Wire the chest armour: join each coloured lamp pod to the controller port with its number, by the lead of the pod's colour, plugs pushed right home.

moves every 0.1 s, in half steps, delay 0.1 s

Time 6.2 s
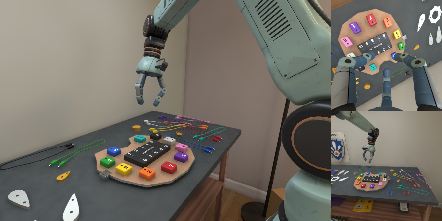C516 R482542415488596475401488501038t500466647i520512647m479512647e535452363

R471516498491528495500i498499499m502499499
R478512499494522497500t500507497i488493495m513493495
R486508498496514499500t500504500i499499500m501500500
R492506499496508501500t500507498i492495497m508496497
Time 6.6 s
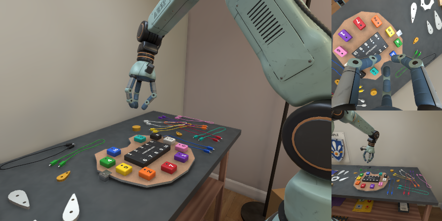C516 R477545415486595472403492521019t500478645i513508645m487508645e533455366

R496502499498504500500t500501501i505503502m495503502
hold
hold
hold
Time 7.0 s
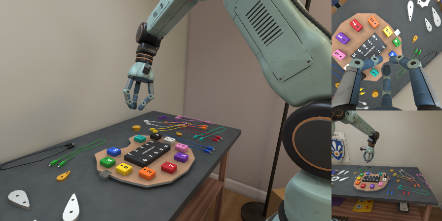C516 R476546414485595472403492524020t500481646i515509646m485509646e532455366

Rm499500500
hold
hold
R484508498495508497500
R467516496493518493500
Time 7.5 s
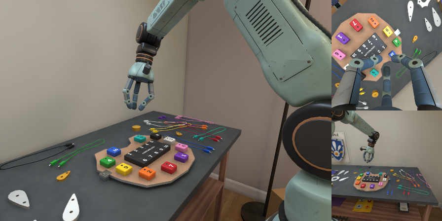C516 R475546414485594471404493526024t500480646i518510647m482510646e532456367

R455522496489526491500
R451524497486530490500
R451524497486532488500
R455524496486532488500
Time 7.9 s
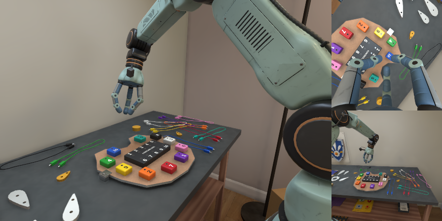C516 R466551413486593466410502543024t500480646i518510647m482510646e527461370

R459522495486532490500
R461522495486532488500
R463522497486532488500
R463524497486532490500
